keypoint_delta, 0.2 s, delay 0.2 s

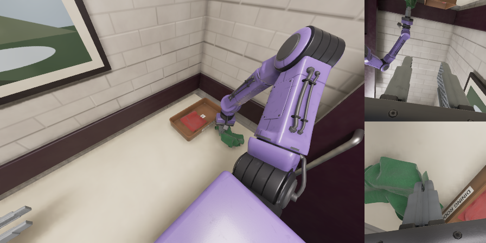R 230 619 470, -1 100 -1, -99 -1 10, 2. L -489 498 41, 76 9 65, -65 0 76, 38. Base. Head -40 49. Camera 750, 0 75 66, 100 0 0

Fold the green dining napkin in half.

R475423489494501500486499486 L500500500 B500500500
